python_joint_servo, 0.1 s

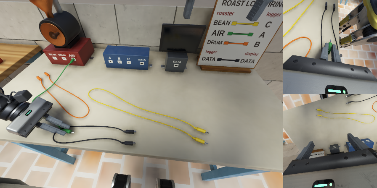R joints 142 29 -110 92 -45 97 -122, 387 -116 348, 0 0 -100, 0 100 0, 110. L joints 93 99 -120 117 -49 64 -100, 253 287 31, -9 -76 -65, -99 11 0, 11. Torso joints 395. Base. Head 5 50. Camera 117 8 414, 64 6 -77, 10 -100 0
right.servo_j([2.480, 0.499, -1.925, 1.601, -0.792, 1.691, -2.137])
right.gripper.move(0.110)
left.servo_j([1.622, 1.732, -2.098, 2.040, -0.847, 1.124, -1.753])
left.gripper.move(0.011)
torso.move(0.395)
base.move(0.000, 0.000, 0.000)
head.move(0.095, 0.872)

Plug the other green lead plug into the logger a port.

right.servo_j([2.479, 0.498, -1.925, 1.599, -0.793, 1.691, -2.137])
left.servo_j([1.642, 1.787, -2.001, 2.117, -0.895, 1.089, -1.539])
left.gripper.move(0.000)
